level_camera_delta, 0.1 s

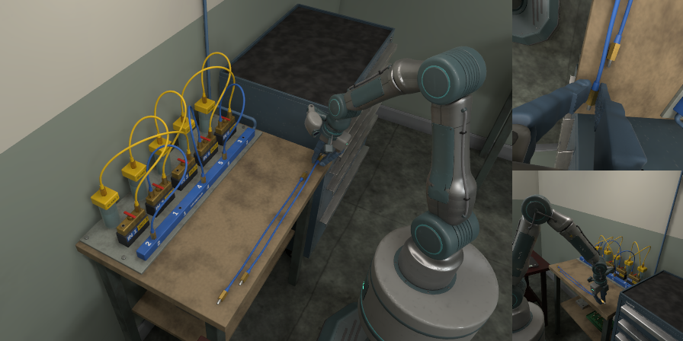R 233 1011 1092, -20 97 12, -85 -23 47, 12. Base. Camera 1051, 2 70 71, 100 -3 0

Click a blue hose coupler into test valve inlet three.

R500499500500500500488 B500500500
